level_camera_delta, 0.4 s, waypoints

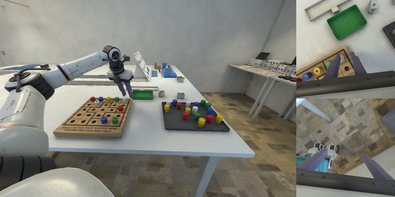R 422 101 -146, 0 100 0, 71 0 -70, 128. L -127 292 610, 14 94 32, 92 -1 -39, 38. Base. Head 45 28. Camera 376, 0 46 89, 100 0 0

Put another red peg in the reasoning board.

R501500500500500500500 L633492441500507501500 B500500500
